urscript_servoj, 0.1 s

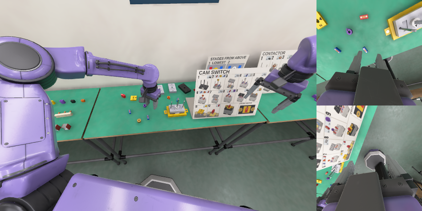R joints 149 60 44 97 77 118 -153, 480 -361 258, 0 0 -100, -64 -76 0, 94. L joints 132 22 43 98 -30 -74 48, 506 115 116, 1 0 -100, -37 -93 0, 43. Torso joints 725. Base. Camera 125 12 586, 63 10 -77, 16 -99 0
servoj([2.6026, 1.0455, 0.7735, 1.6889, 1.3434, 2.0537, -2.6632]) # right
rq_move(0) # right
servoj([2.3065, 0.3761, 0.7500, 1.7106, -0.5286, -1.2855, 0.8463]) # left
rq_move(139) # left
set_torso([0.725])
set_base([0.000, 0.000, 0.0000])

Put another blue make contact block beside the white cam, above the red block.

servoj([2.2594, 0.6000, 0.7108, 1.7961, -0.6991, -1.2888, 0.4828]) # left
